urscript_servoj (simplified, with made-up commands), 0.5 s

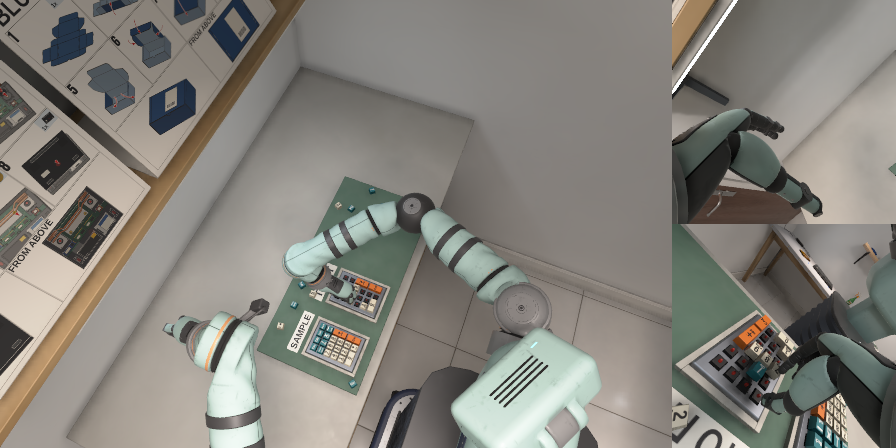R joints 80 49 -84 78 159 -124 -93, 440 -215 900, -2 0 -100, -100 1 2, 18, tips 12 17 105, 13 59 104, 6 36 62. L joints 121 44 -69 71 119 -111 89, 566 73 1302, 0 0 -100, -100 0 0, 81, tips 13 10 103, 18 -89 104, 3 -90 105. Torso joints 262. Base. Camera 262 160 2113, 20 -41 -89, -92 -40 -3
right: servoj([1.3996, 0.8589, -1.4709, 1.3661, 2.7820, -2.1615, -1.6179])
right: rq_move(199)
right: set_thumb([0.012, 0.017, 0.105])
right: set_index([0.013, 0.059, 0.104])
right: set_middle([0.006, 0.036, 0.062])
left: servoj([2.1126, 0.7746, -1.2119, 1.2363, 2.0831, -1.9413, 1.5549])
left: rq_move(0)
left: set_thumb([0.013, 0.010, 0.103])
left: set_index([0.018, -0.089, 0.104])
left: set_middle([0.003, -0.090, 0.105])
set_torso([0.262])
set_base([0.000, 0.000, 0.0000])

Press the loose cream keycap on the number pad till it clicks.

right: servoj([1.4250, 0.8751, -1.4577, 1.3904, 2.7844, -2.1538, -1.5994])
right: rq_move(194)
right: set_thumb([0.013, 0.018, 0.105])
right: set_index([0.013, 0.063, 0.106])
right: set_middle([0.005, 0.036, 0.061])
left: servoj([2.1188, 0.7820, -1.2120, 1.2483, 2.0899, -1.9465, 1.5635])
